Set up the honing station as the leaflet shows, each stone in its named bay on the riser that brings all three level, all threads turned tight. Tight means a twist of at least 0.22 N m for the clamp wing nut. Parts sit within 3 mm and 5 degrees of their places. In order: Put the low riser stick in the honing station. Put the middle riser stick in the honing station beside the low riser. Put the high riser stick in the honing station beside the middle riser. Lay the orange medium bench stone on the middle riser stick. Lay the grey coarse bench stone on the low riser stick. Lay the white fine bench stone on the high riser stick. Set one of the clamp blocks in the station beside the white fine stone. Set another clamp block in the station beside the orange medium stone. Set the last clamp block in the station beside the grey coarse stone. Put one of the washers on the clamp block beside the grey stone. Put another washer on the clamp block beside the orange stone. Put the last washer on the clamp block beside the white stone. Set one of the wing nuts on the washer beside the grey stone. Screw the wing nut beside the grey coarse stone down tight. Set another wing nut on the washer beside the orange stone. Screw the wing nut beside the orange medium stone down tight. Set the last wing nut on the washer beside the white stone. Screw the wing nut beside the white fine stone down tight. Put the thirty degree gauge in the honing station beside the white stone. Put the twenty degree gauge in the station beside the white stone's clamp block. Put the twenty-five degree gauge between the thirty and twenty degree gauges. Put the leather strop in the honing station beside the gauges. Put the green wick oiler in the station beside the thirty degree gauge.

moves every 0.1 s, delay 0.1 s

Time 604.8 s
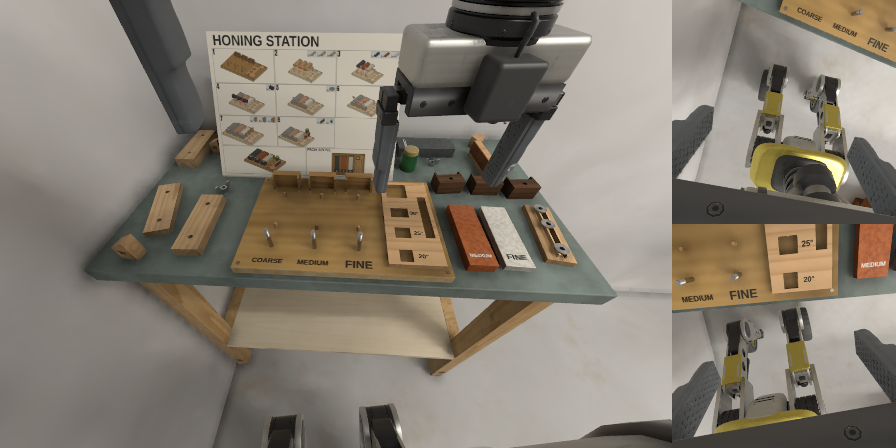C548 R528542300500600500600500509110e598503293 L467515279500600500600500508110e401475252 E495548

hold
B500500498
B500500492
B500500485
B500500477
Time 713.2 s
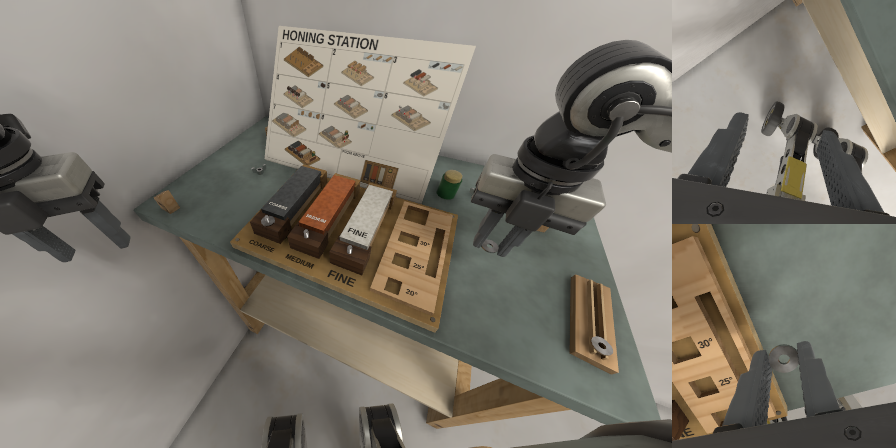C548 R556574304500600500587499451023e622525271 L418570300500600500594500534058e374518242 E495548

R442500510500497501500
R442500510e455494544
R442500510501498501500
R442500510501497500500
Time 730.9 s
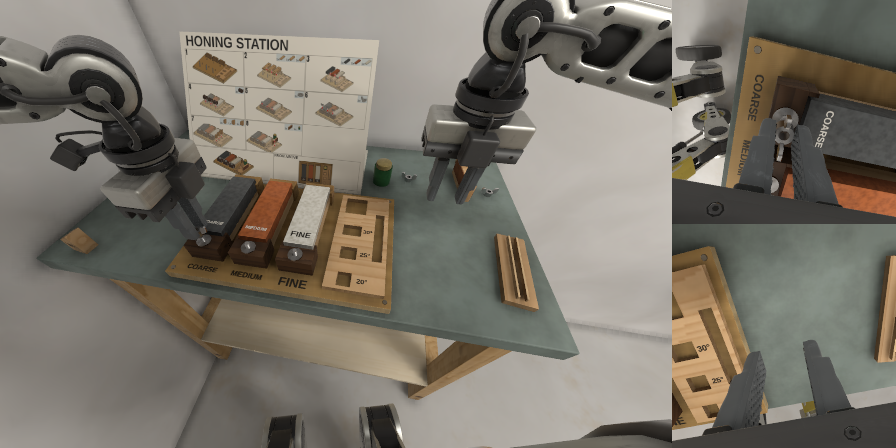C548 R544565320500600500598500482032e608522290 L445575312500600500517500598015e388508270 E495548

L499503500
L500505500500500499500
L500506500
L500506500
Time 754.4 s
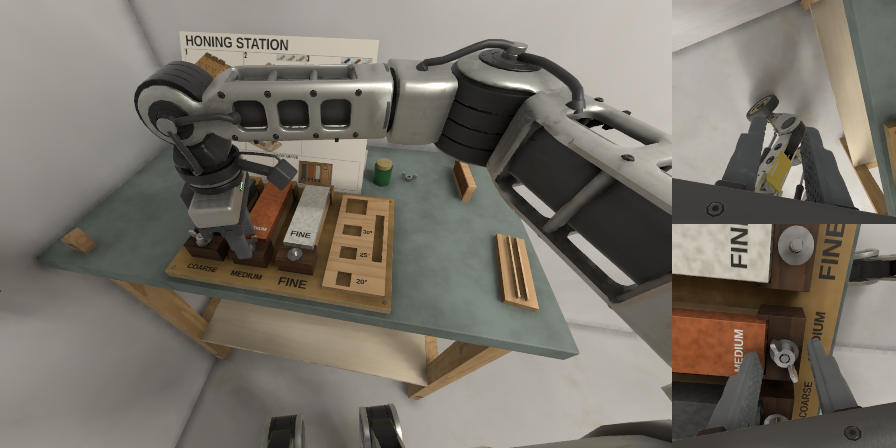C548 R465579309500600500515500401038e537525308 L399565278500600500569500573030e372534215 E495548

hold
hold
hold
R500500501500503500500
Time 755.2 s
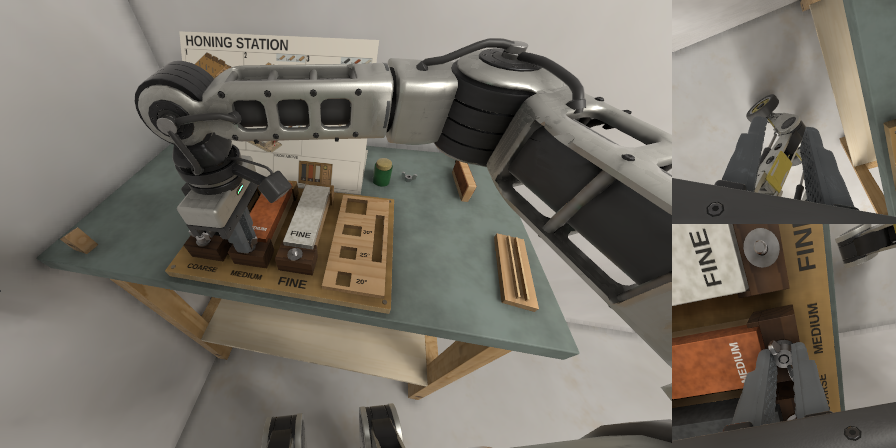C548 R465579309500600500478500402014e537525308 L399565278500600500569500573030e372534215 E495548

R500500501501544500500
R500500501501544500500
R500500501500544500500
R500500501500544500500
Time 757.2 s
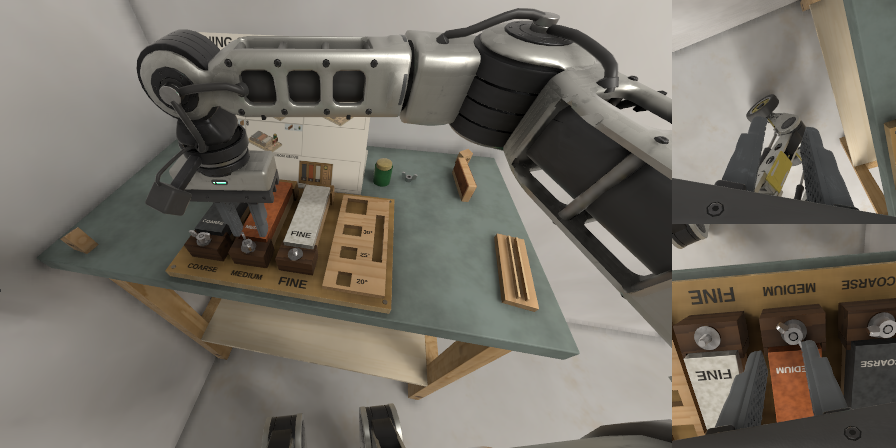C548 R470573312500600500400500507030e540520309 L399565278500600500569500573030e372534216 E495548

R540496521500524500500
R541499522500525500500
R541500522500525500500
R541501522500524499500
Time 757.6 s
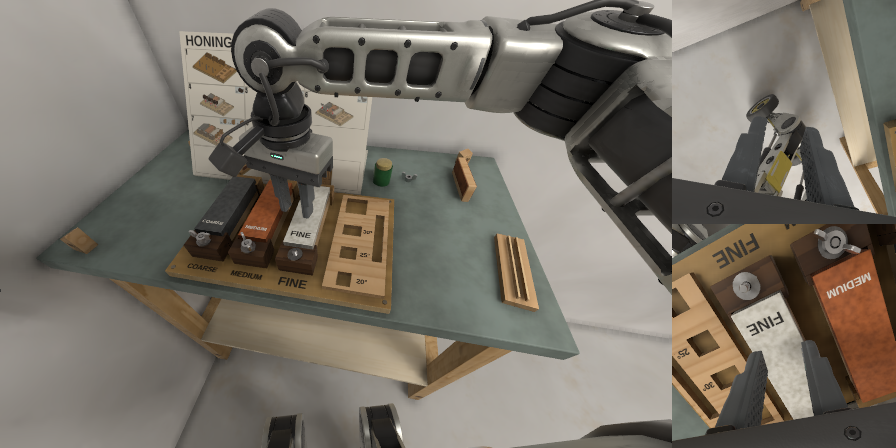C548 R487572321499600500410499543030e557519310 L399565278500600500569500573030e372534215 E495548

R541501522499524499500
R541500522500524500500
R541500522500524500497
R541500522500525500497
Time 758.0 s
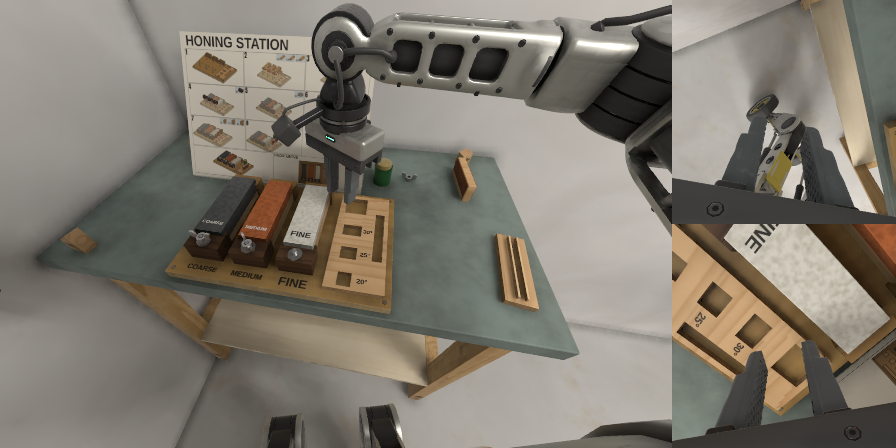C548 R506572331500600500431499573030e572519308 L399565278500600500569500573030e372534215 E495548

R541500522500525499500
R541500522500524499500
R540500522500524500500
R540500524500525500500
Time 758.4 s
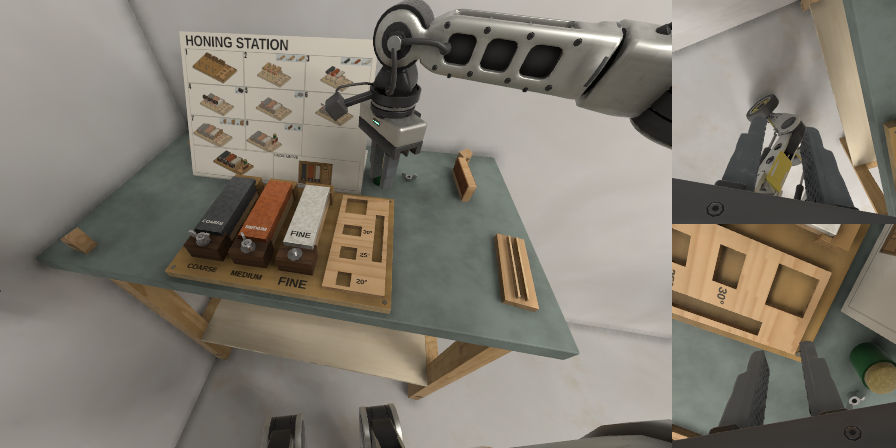C548 R524572341500600500464500593027e585520305 L399565278500600500569500573030e372534215 E495548

R540500526500525500500
R538500532500527500500
R534501539500529499500
R526506543500528499500
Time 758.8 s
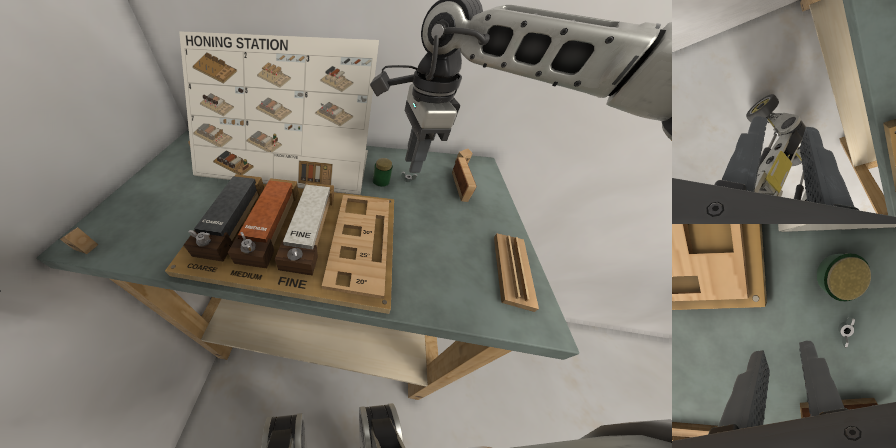C548 R541572354500600500504500600027e591521302 L399565278500600500569500573030e372534215 E495548

R517512542500525500500
R508521528501516500500
R502528512501506499500
R500525504
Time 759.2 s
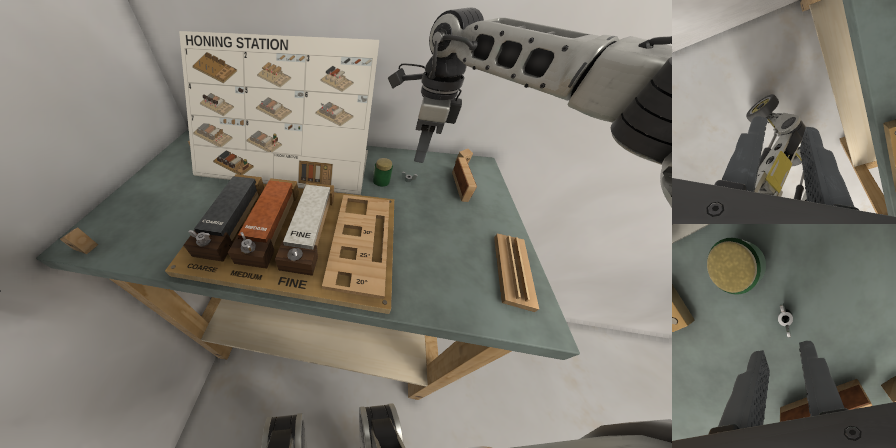C548 R548579368500600499534501594027e584524305 L399565278500600500569500573030e372534215 E495548

R499518501501500500500
R499509500
hold
hold
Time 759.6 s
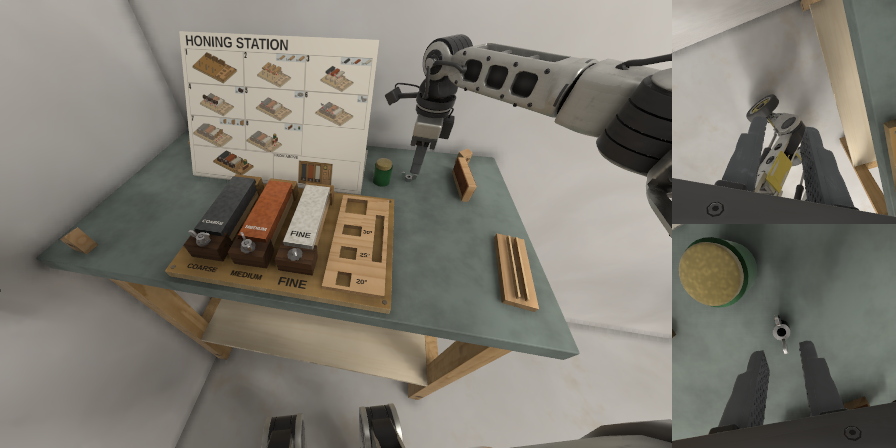C548 R548585369500600500535500594027e583527306 L399565278500600500569500573030e372534215 E495548

R495506502500499500500
R492513504500498500500
R494517503500498500500
R498518501
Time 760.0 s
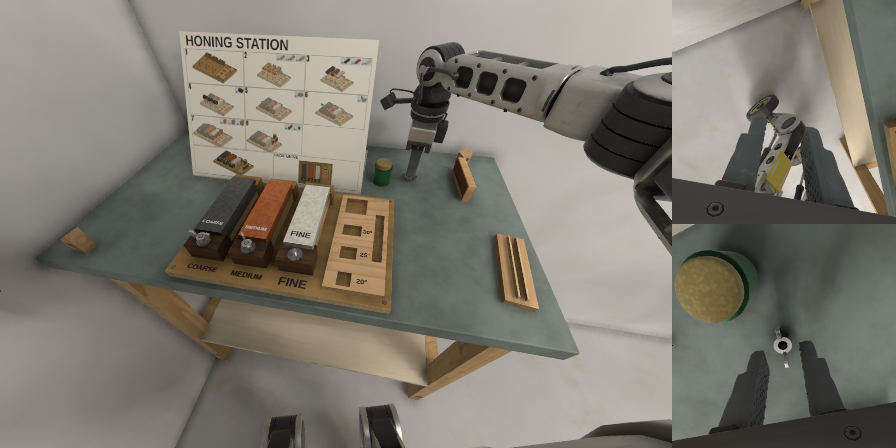C548 R546589370500600500533500594027e581529307 L399565278500600500569500573030e372534215 E495548

R500512500
hold
hold
R500500500499500500473
R500500500
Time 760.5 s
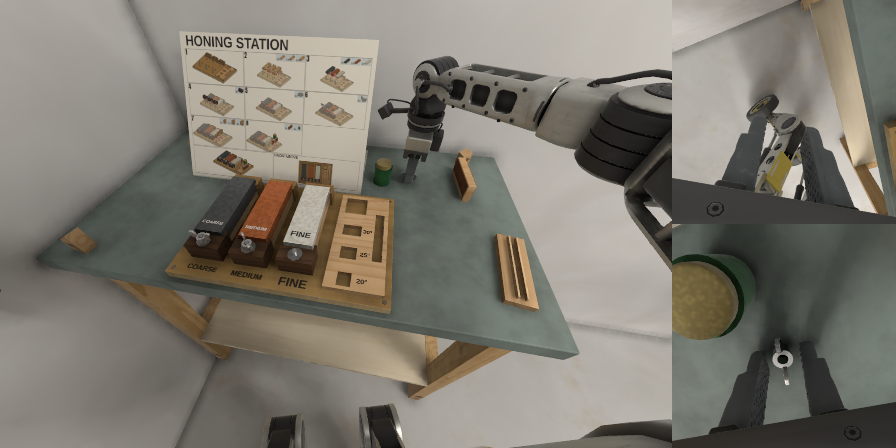C548 R546593370500600500533500595027e580531307 L399565278500600500569500573030e372534215 E495548

hold
hold
hold
hold
R500492500e502492499
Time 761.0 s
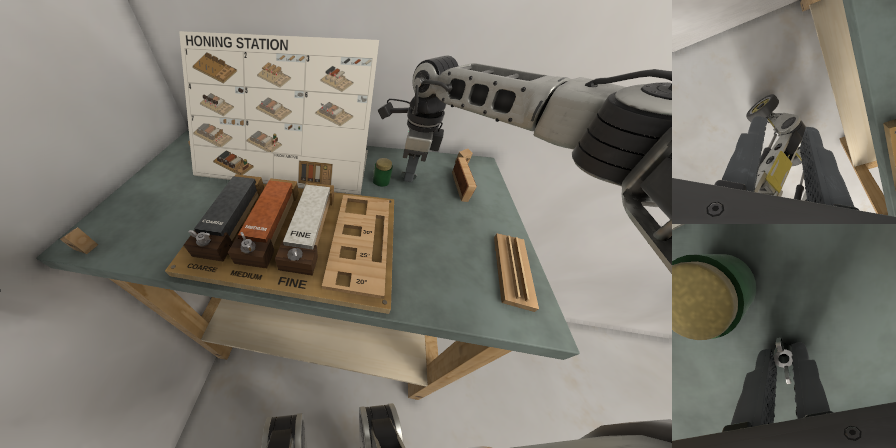C548 R546593370500600499533500595015e579531307 L399565278500600500569500573030e372534215 E495548

R500482500
R500469500
R500462498
R498464487
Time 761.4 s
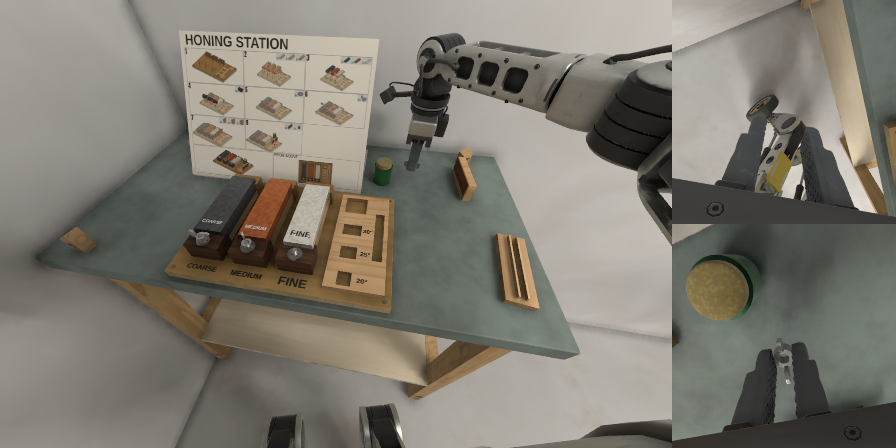C548 R546583370500600500533500595015e580526307 L399565278500600500569500573030e372534215 E495548

R495472474
R492484463500497500500
R487495458500492500500
R479500458499481500500
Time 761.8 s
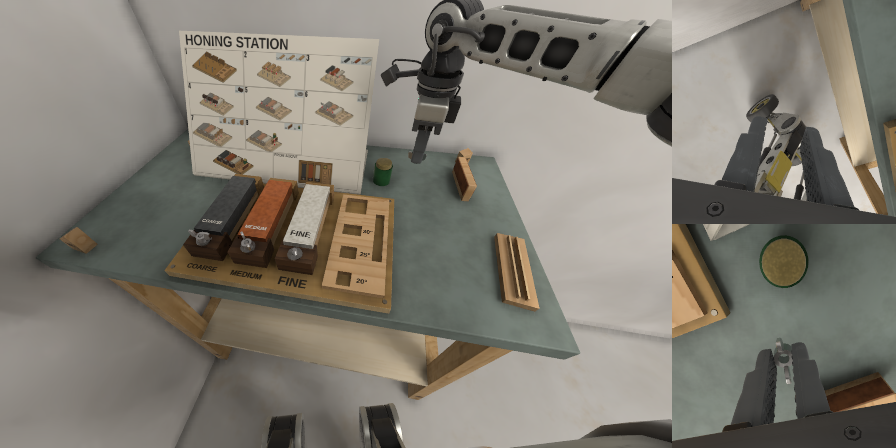C548 R543573357500600500529500596015e588520303 L399565278500600500569500573030e372534216 E495548

R472500462499470500500
R468500467499463500500
R467501472499459501500
R467501474500458501500
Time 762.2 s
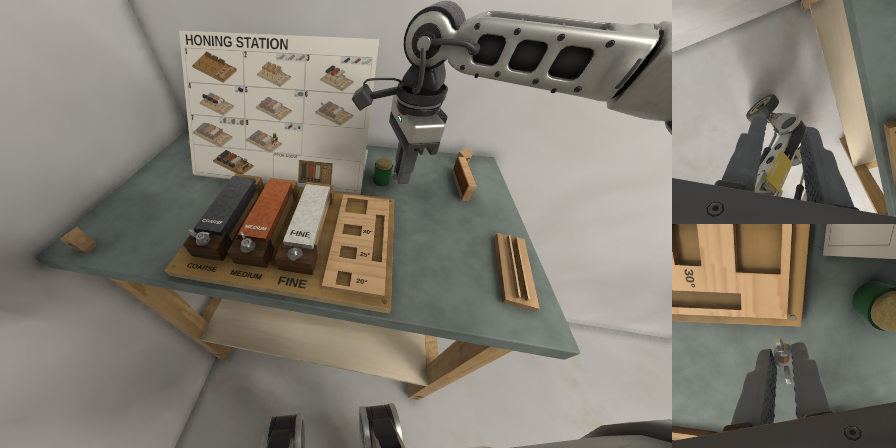C548 R530573341500600500482500598015e591520302 L399565278500600500569500573030e372534216 E495548

R467500474500459500500
R467500474500459500500
R467500475500459500500
R467500475500459500500e478498508
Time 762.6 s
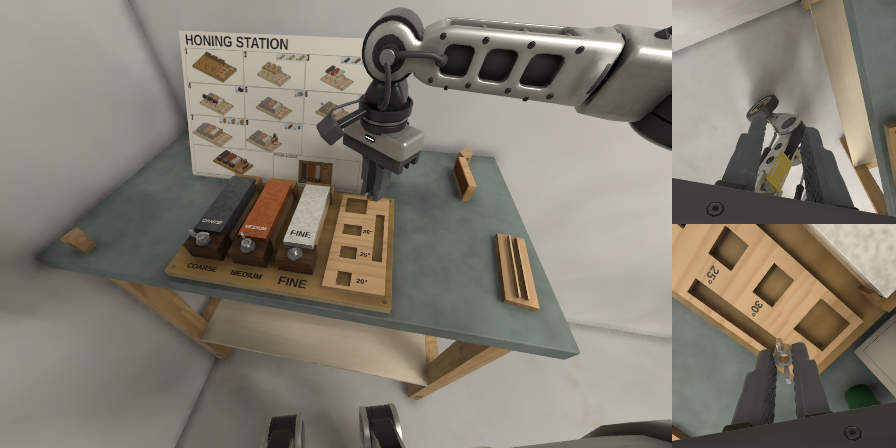C548 R516573330500600500427500568015e584520305 L399565278500600500569500573030e372534216 E495548

R467500474499458500500e478496507
R468500474499458500500e475499507
R468500474500459501500
R467500475500460501500
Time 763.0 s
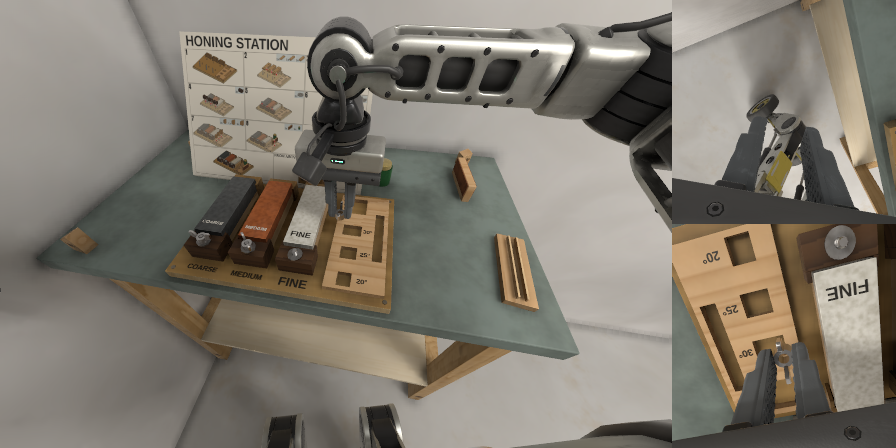C548 R501573318500600500401500511015e574520308 L399565278500600500569500573030e372534215 E495548

R468501476500461500500
R473501479500465500500
R478502483500472500500
R485504488500481501500
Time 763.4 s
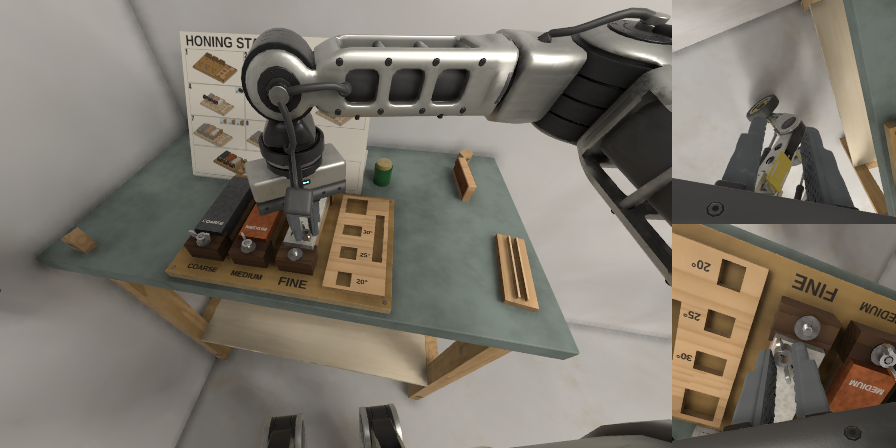C548 R488573308500600500410500456015e561521310 L399565278500600500569500573030e372534215 E495548

R491505493500488501500
R496504497500494500500
R499502499
hold
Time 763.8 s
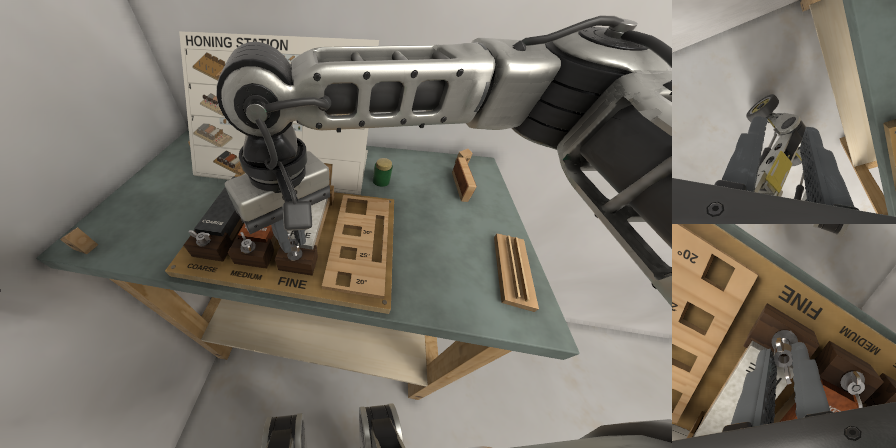C548 R485575306500600500418500442015e557522310 L399565278500600500569500573030e372534215 E495548

hold
R500501500
R500503499
R500505499
R499506500
R499506501
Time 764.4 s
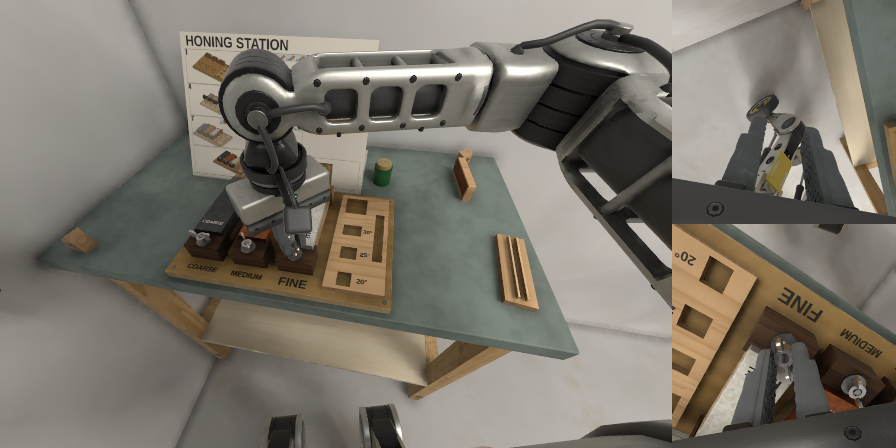C548 R485577305500600500418500443015e557522310 L399565278500600500569500573030e372534215 E495548

R500505500500504500500
R500503500499523500500
R500502500499543500500
R500502500500552500500
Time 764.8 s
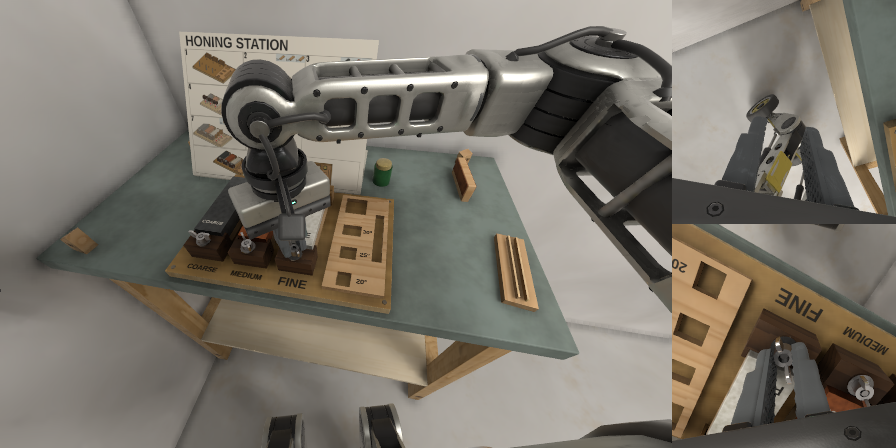C548 R485578306500600500411500455015e556523311 L399565278500600500569500573030e372534215 E495548

R500502500500550500500
R499502500500532500500
R499502500500512500500
hold
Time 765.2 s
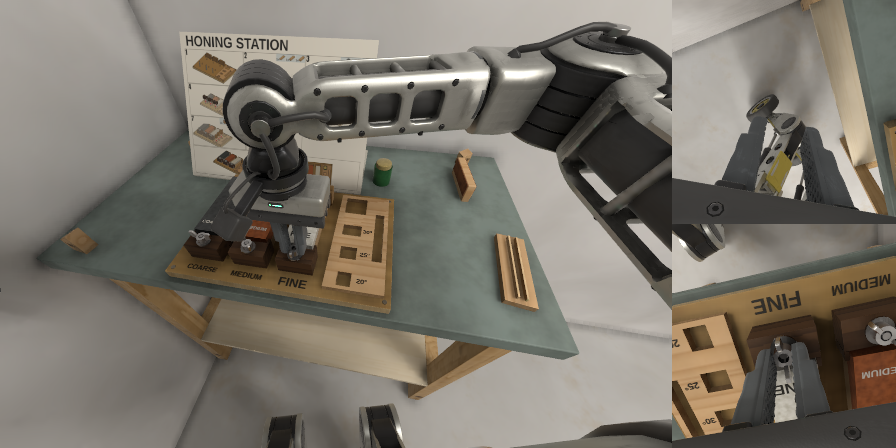C548 R485578306500600500402500519015e557522311 L399565278500600500569500573030e372534215 E495548

hold
R499502500500500500523
hold
hold
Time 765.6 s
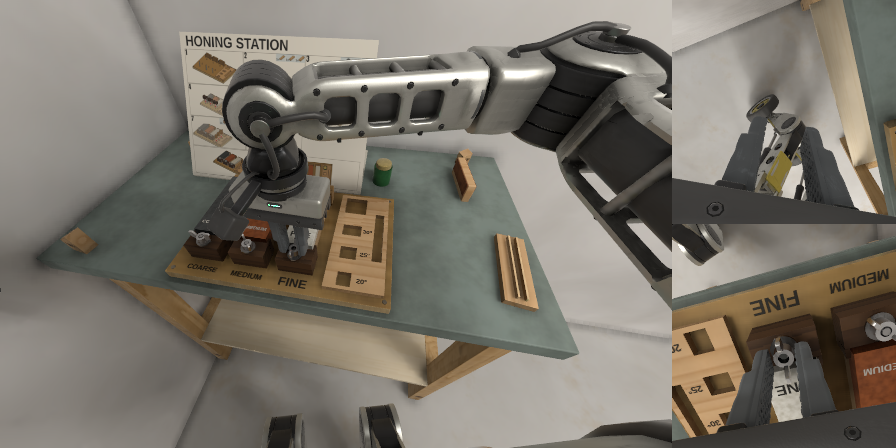C548 R485579306500600500402500521035e556523311 L399565278500600500569500573030e372534215 E495548

hold
R500499500
R502496499
R505492501
R510494509500496500500
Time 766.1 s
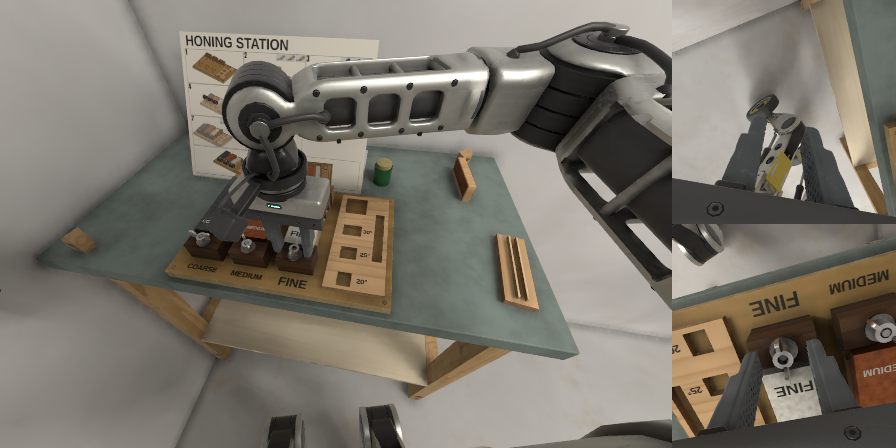C548 R485578305500600500402500521038e557522310 L399565278500600500569500573030e372534215 E495548

R515499516500491500500
R518501512500489500500
R519500501500489500500
R515500488500489499500
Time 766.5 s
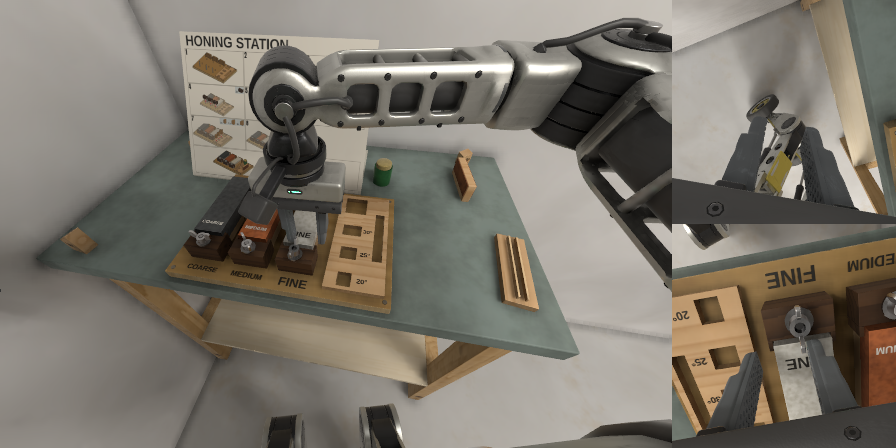C548 R490577310499600500400499510039e563522310 L399565278500600500569500573030e372534215 E495548

R509501479500489500500
R498500478500489500500
R490500481500488499500
R483500493500488500500
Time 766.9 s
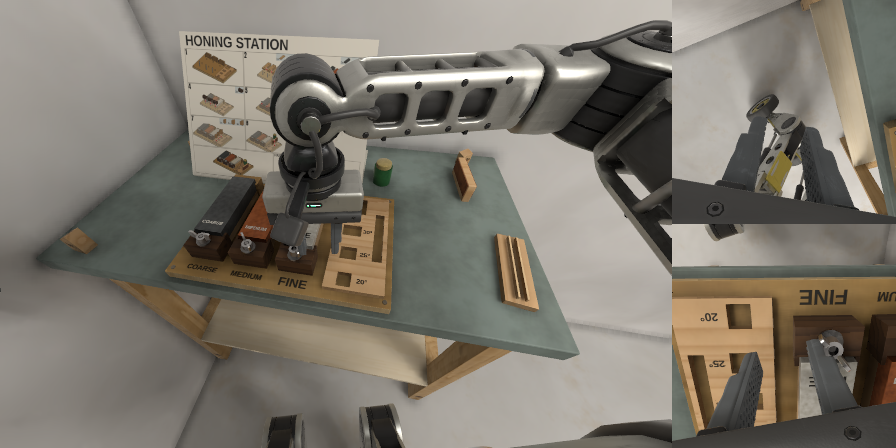C548 R494577303500600500400500493038e566522310 L399565278500600500569500573030e372534215 E495548

R480500505499489500500
R482500516499489500500
R488500525500489501500
R499501527500490501500
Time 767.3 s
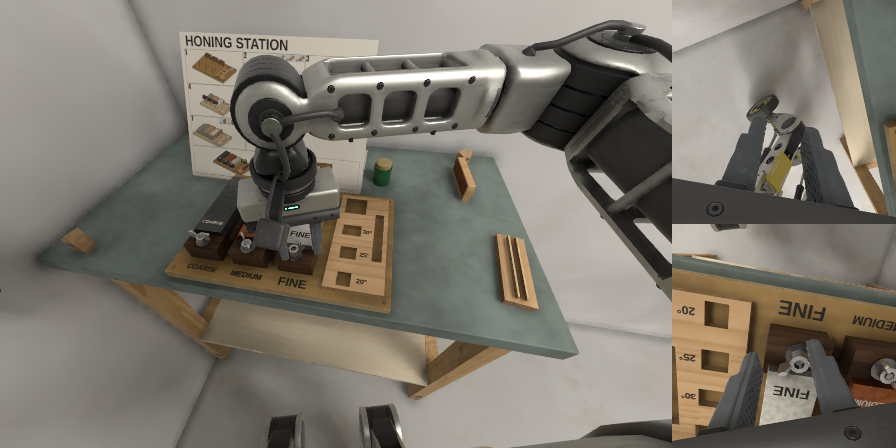C548 R487577304501600500403501476038e558522311 L399565278500600500569500573030e372534216 E495548

R510501522500490501500
R517500510501489500500
R519500498501489500500
R516500486500489500500
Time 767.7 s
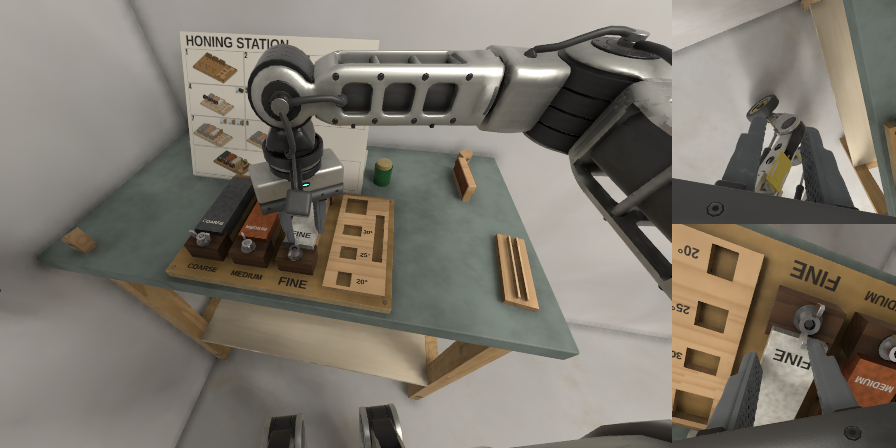C548 R490577313500600500408500460038e562523310 L399565278500600500569500573030e372534215 E495548

R510500479500489500500
R500500479500489499500
R489500485500489500500
R480501495499489500500
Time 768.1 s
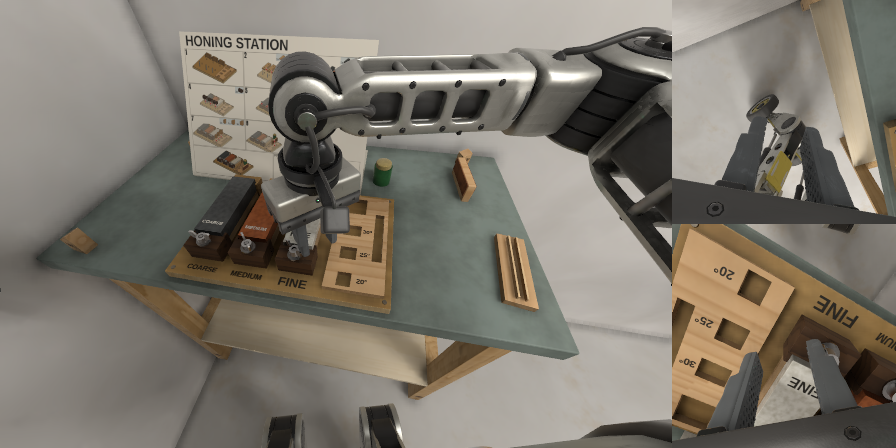C548 R494577306500600501416500446038e565523310 L399565278500600500569500573030e372534215 E495548

R476501505499489500500
R479500517500489500500
R486500524500489501500
R498500523500489501500
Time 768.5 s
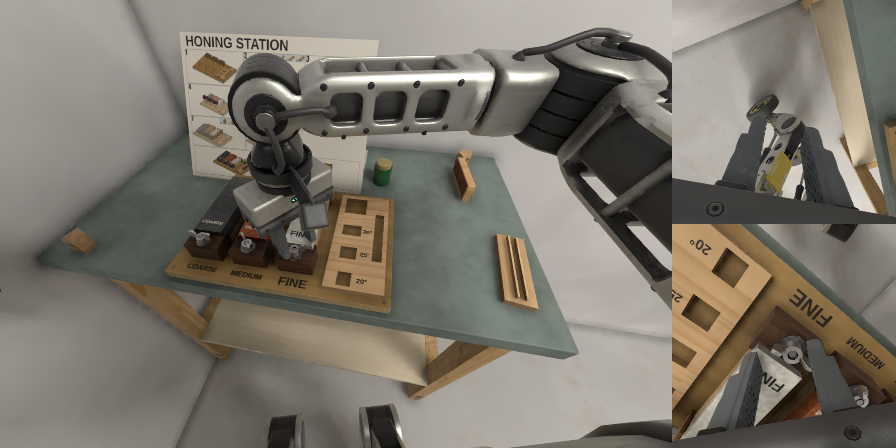C548 R485577308500600500427500432038e557524311 L399565278500600500569500573030e372534216 E495548

R510500517500490500500
R518500507501490500500
R522501497501489500500
R519501487500489500500
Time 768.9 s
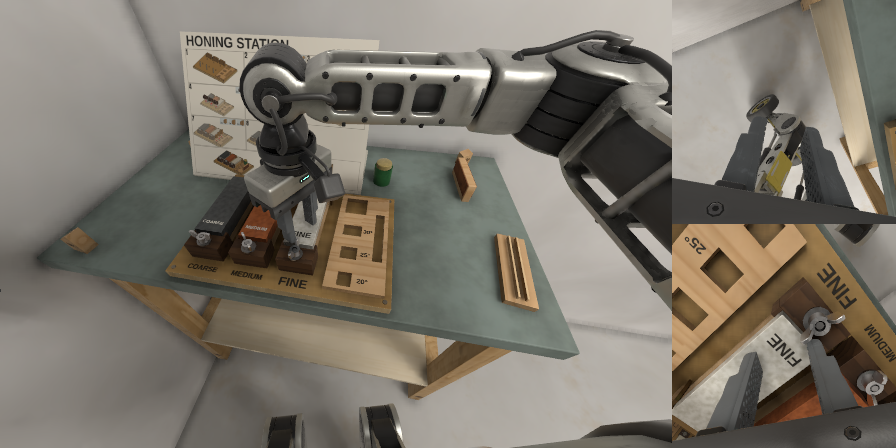C548 R488577314500600500439500421038e560524311 L399565278500600500569500573030e372534215 E495548

R514501481500489498500
R497500481500489499500
R484500487499489500500
R476500495499489500500
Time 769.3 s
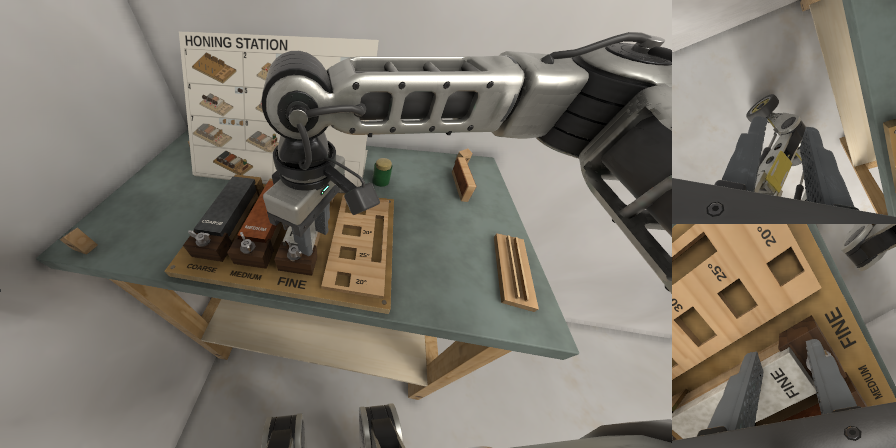C548 R492577308500600501453501412037e564524310 L399565278500600500569500573030e372534215 E495548

R474500505500489500500
R478500515500489500500
R487500519500489500500
R501500518500489501500
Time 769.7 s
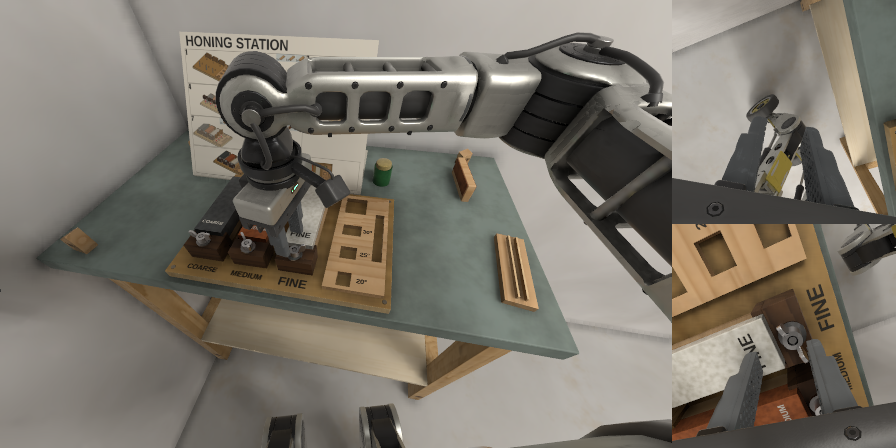C548 R482577310500600500469500405038e554525311 L399565278500600500569500573030e372534215 E495548

R512500516500490501500
R521501508501490500500
R523501497501489500500
R518500488500489499500
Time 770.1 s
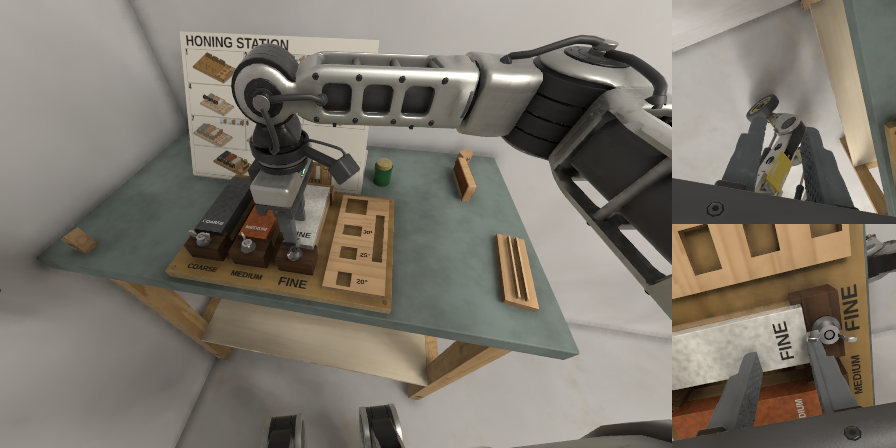C548 R485578315499600500485500401038e558525311 L399565278500600500569500573030e372534215 E495548

R507500482500489500500
R493500482500489500500
R482500484499489499500
R474500492500489500500
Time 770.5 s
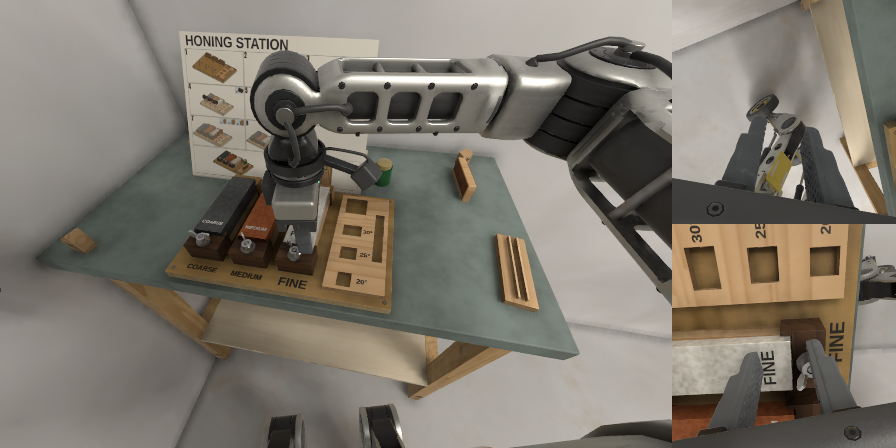C548 R489578309500600500501500400037e561525310 L399565278500600500569500573030e372534215 E495548

R473500500500490501500
R486500499500494500500
R503501495500498500500
R512503494
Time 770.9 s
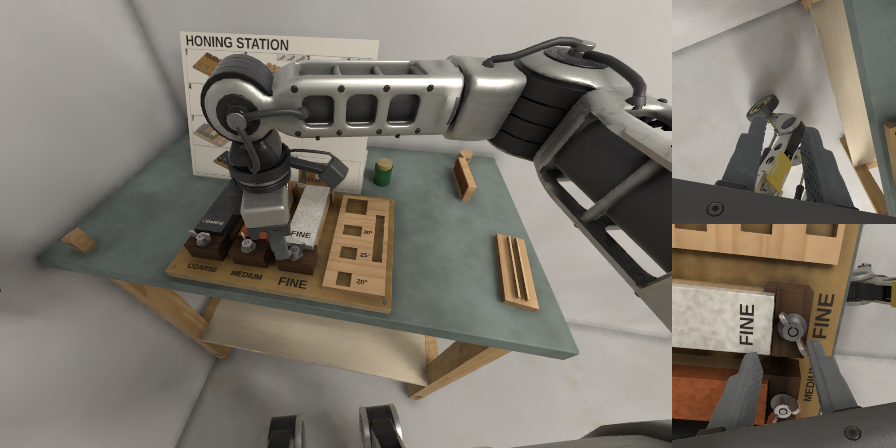C548 R480578307500600500515500401038e552525310 L399565278500600500569500573030e372534215 E495548

R513506496
R508505498
hold
hold
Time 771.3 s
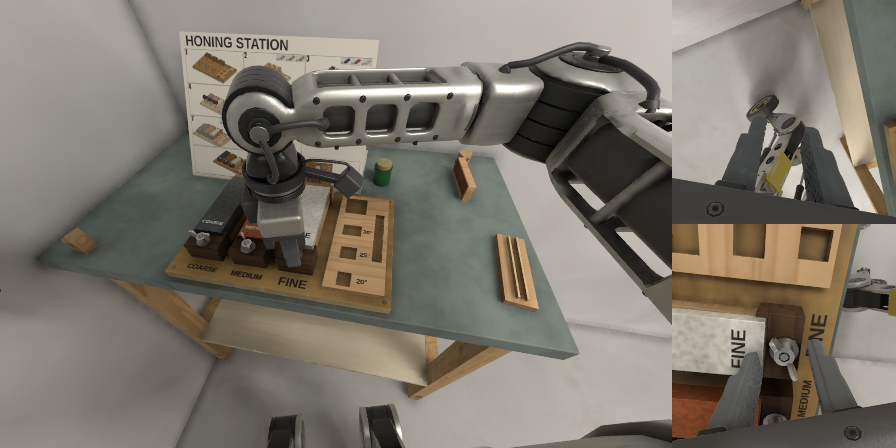C548 R484579305500600500516500401038e556526311 L399565278500600500569500573030e372534215 E495548

R500500500
R500500500500500500470
hold
hold
hold
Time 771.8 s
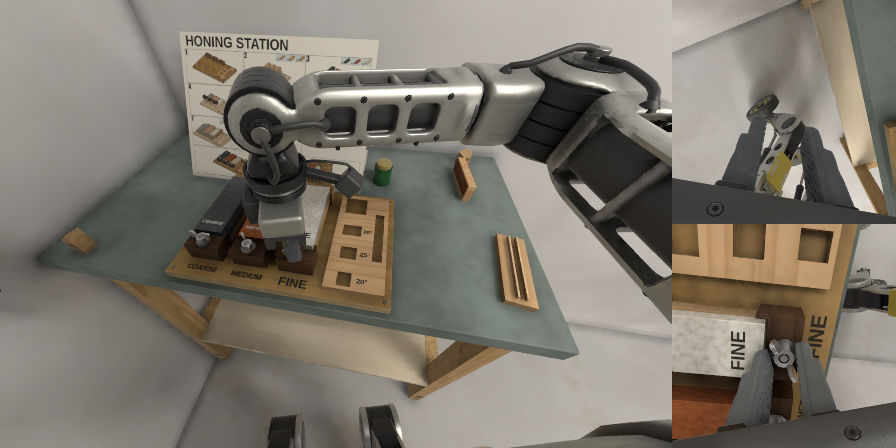C548 R485580305500600500516500401015e556526311 L399565278500600500569500573030e372534215 E495548

R500500500500503500500
R500500500500519500500e502497500
R500500500500536500500
R500500500500543500500
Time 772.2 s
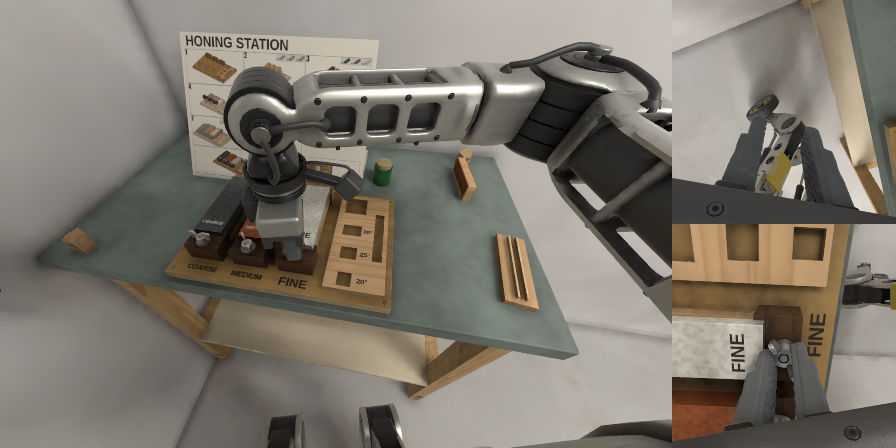C548 R485580305500600500503500400014e557526311 L399565278500600500569500573030e372534215 E495548

R500500500500544500500
R500500500500544500500
R500500500500545500500
R500500500500545500500
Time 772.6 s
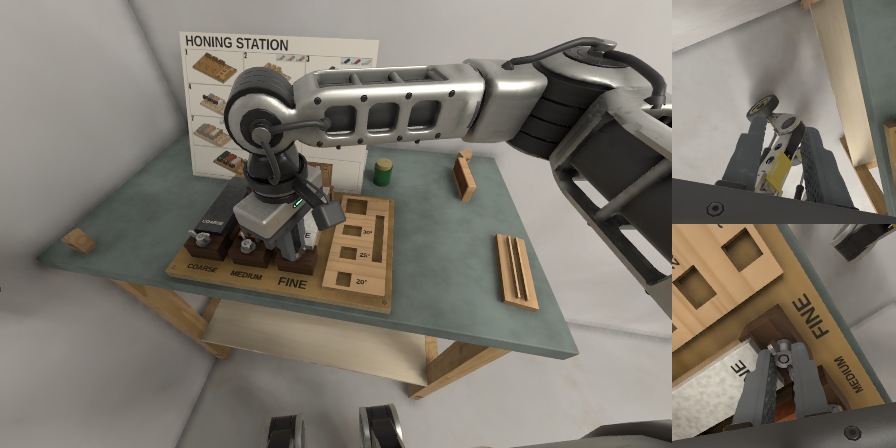C548 R485580305500600500441500419014e557525311 L399565278500600500569500573030e372534215 E495548

R500500500500545500500
R500500500500545500500
R500500500500542500500
R500500500500527500500
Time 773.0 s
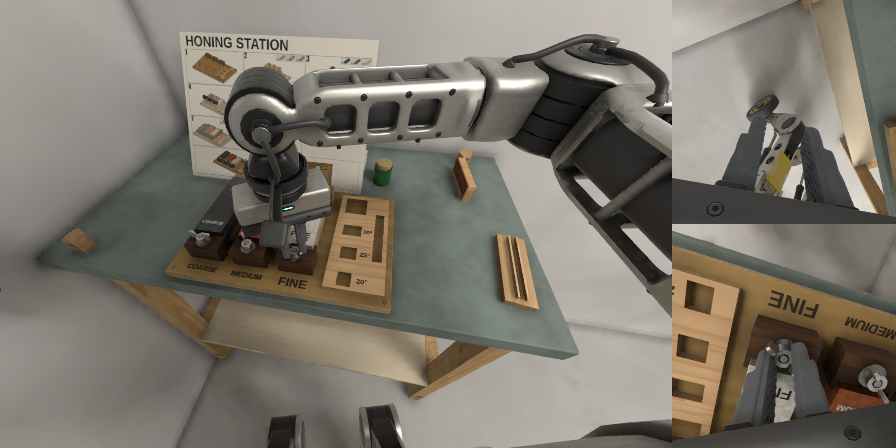C548 R485580305500600500404500474015e557525311 L399565278500600500569500573030e372534215 E495548

hold
hold
hold
R500500500500502500515 L495503510500497500500
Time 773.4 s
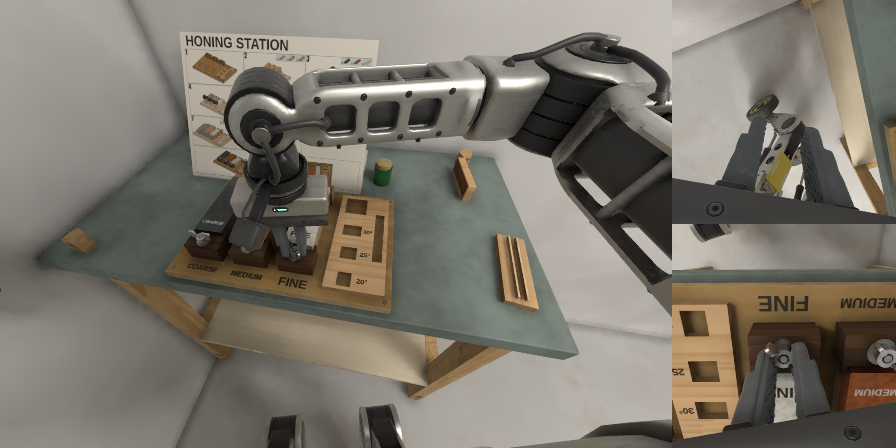C548 R485580305500600500400500495015e557524311 L399565278500600500569500573030e372534215 E495548

R500498500 L490507522500494500503
R500491500 L484511536500489500500
R503484500 L479515547500485500500
R518482500 L476517553500484500500
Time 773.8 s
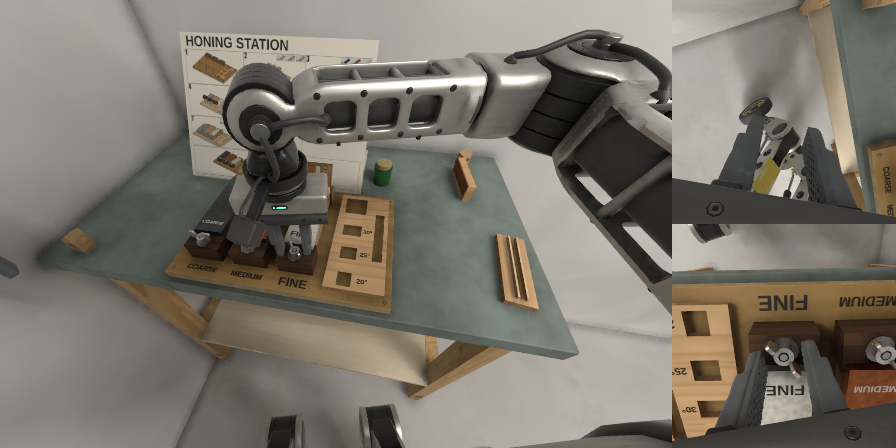C548 R485578305500600500400500497030e557523311 L395568287500600500562500579033e371530221 E495548

R536483500 L476517554500483500500e504476542
R550488500 L479515549501485501500
R556492500e556497488 L482512541501487501500
R558495500e558497482 L487511529501491500500
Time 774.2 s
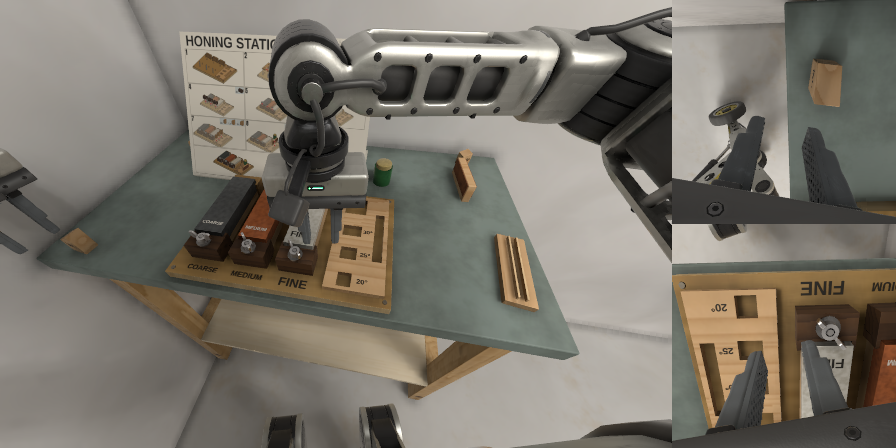C548 R499571305500600500400500497030e571520309 L385575310500600499541500591033e373520239 E495548

R558495500 L492508518501494500500
R558495499 L496504508
R559495500
R559496500
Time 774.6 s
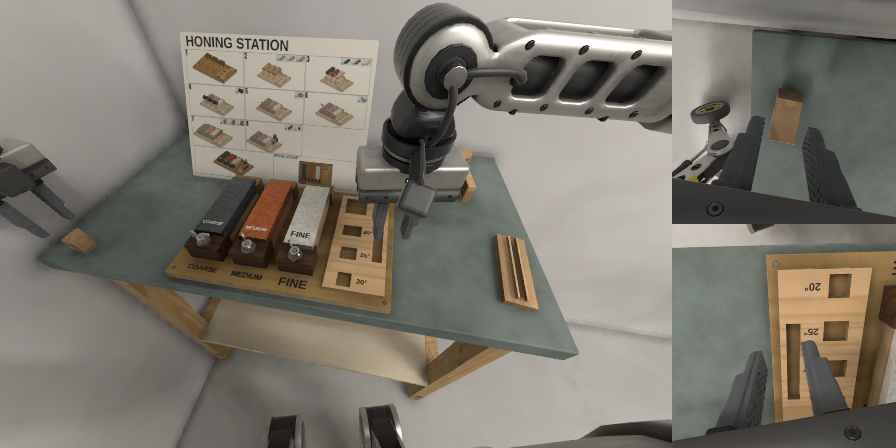C548 R524569305500600500400500497030e596520299 L381579319500600500532500595033e375518247 E495548

R558496499 L500500500
R557496500
R556496500
R549496500
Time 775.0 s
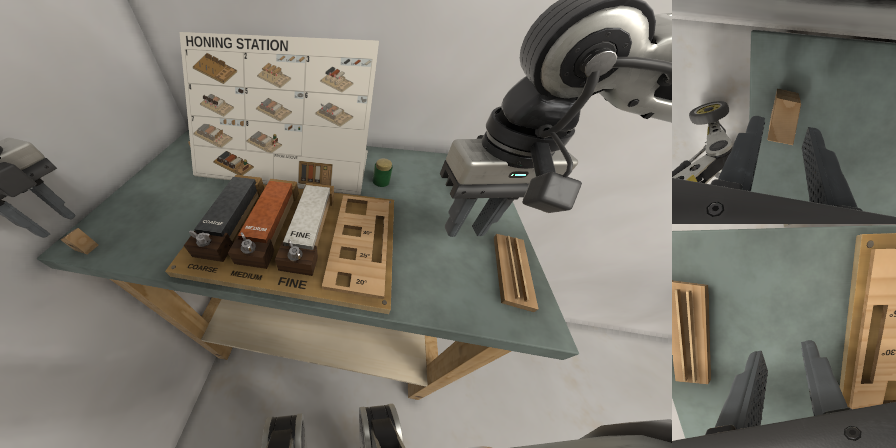C548 R550567305500600500400500497030e617523279 L381579319500600500532500595033e375518247 E495548

R539497500
R527498500
R518498500
R509499501
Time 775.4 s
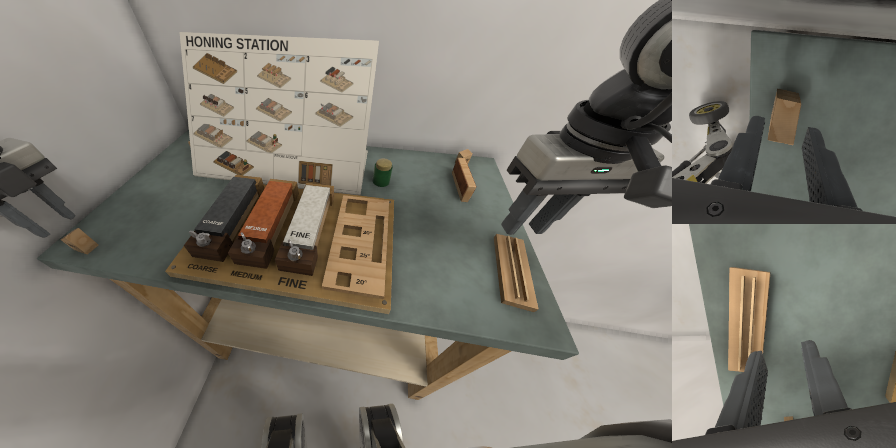C548 R568565305500600500400500497030e625525264 L381579319500600500532500595033e375518247 E495548

hold
hold
hold
L501504500
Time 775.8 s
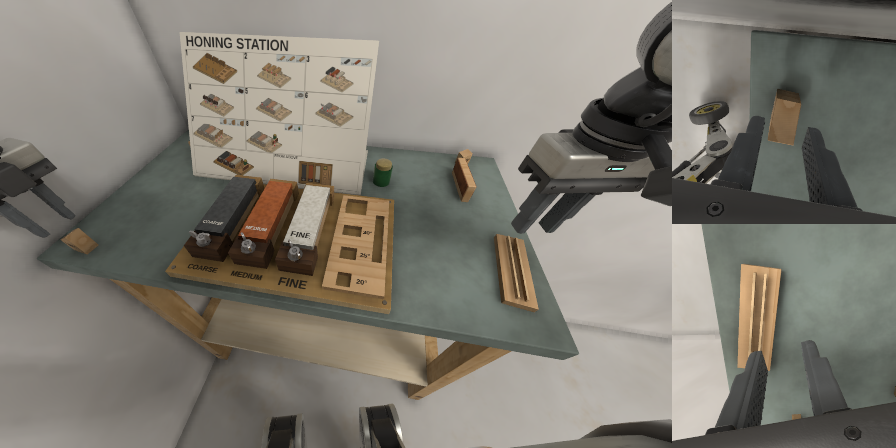C548 R570565305500600500400500497030e626526262 L381579319500600500532500595033e375518247 E495548

L501510501500500501500
L500520501
L500527500
L500524500
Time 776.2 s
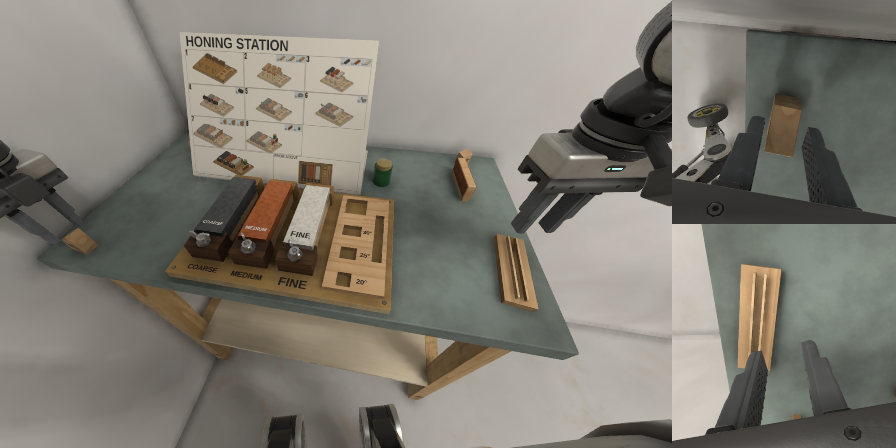C548 R570565305500600500400500497030e626526262 L381585319499600500532500595033e375520248 E495548

L500516500
L500507500
L500502500
hold
